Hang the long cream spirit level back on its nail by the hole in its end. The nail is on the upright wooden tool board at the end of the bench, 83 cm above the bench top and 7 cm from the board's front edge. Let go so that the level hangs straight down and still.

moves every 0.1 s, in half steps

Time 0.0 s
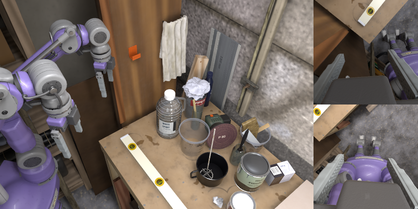C546 R440662364500600500484500401080e373657327 L452680442500600500484500401080e367654403

hold
E501490
E505466
E509433
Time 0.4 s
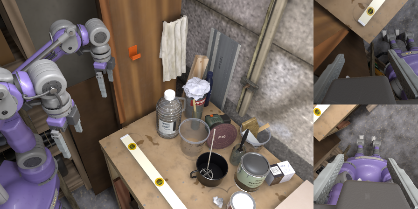C546 R440662364500600500483500401080e373657327 L453680442500600500484500401080e367654403

E514402
E516382
E517378
E515393
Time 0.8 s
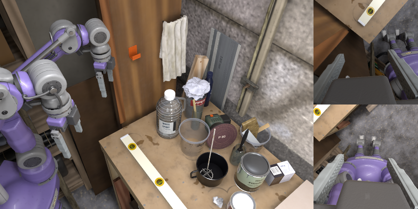C546 R440662364500600500483500401080e373657327 L452680442500600500484500401080e367654403

E511422
hold
hold
hold
